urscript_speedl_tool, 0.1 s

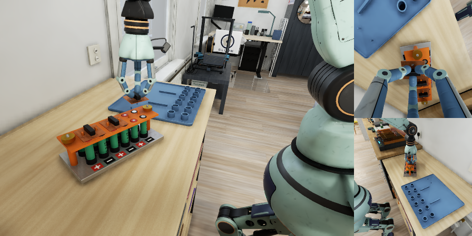R -96 214 518, -2 100 -5, 14 -4 -99, 13, tips 0 -14 146, 12 6 146, -15 9 148. Base. Camera 353, 3 49 87, 100 -6 0

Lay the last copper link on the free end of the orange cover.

speedl(in_tool([-0.024, 0.072, 0.052, -0.04, -0.05, -0.45]), a=5)
rq_move(255)
set_thumb([0.000, 0.000, 0.000])
set_index([0.000, 0.000, 0.000])
set_middle([0.000, 0.000, 0.000])
set_base([0.000, 0.000, 0.00])
